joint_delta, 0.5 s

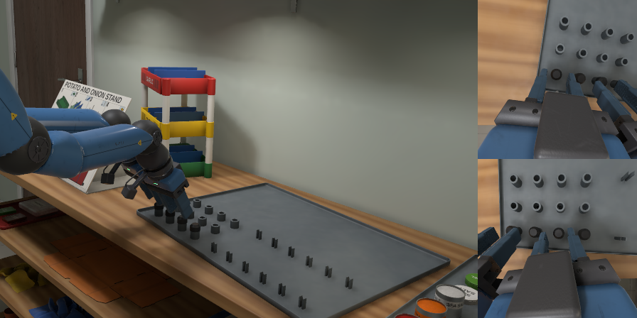R joints -16 27 61 -6 -59 12, 684 -58 61, 50 6 -87, 11 -99 0, 40. L joints -17 30 57 -6 -57 14, 695 51 61, 50 -5 -86, -9 -100 1, 40. Torso joints 801. Base. Camera -64 -988 527, 68 68 -27, 71 -70 6

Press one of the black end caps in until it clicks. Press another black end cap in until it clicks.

R503527423499550502500 L504531414498555503500 B500500500
